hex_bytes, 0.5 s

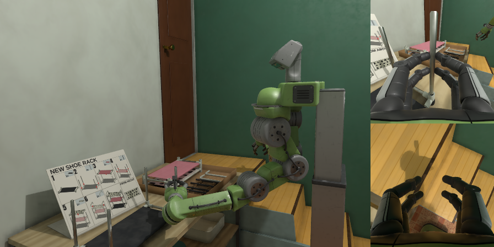R 518 479 1892, 1 83 56, 100 0 -2, 40, tips 18 -28 147, 18 28 147, -18 28 147, -18 -28 147. L -55 446 1180, -2 0 100, 100 0 2, 7, tips 19 12 146, 18 -11 146, -18 -11 146, -18 12 146. Base. Camera 1373, 0 14 99, 100 3 0

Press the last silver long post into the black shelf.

800800800800800800AD78008008008008008008008008008008008007527FE7FD7FE7F37FEFFF800800800800800800800800800800800800800800800
